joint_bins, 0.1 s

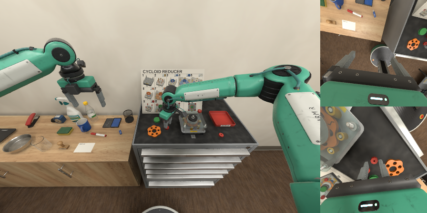R joints 103 23 -112 101 -81 71 20, 557 -49 42, 0 1 -100, -81 58 1, 31. L joints 102 59 -80 112 104 -106 55, 510 306 237, 0 0 -100, 0 -100 0, 110. Torso joints 690. Base. Camera 141 1 531, 76 -1 -65, -1 -100 0

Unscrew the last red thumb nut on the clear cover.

134 132 126 128 134 130 164 79 128 128 128 128 128 128 128 255 128 128 128 128
